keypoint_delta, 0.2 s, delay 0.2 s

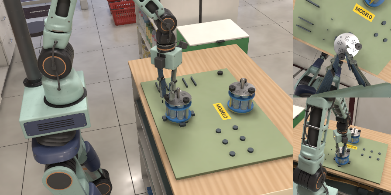R 31 698 1046, 0 100 0, 81 0 -59, 27. Base. Camera 832, -4 56 83, 100 7 0

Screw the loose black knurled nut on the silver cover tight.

R501500500516500502481500500 B500500500
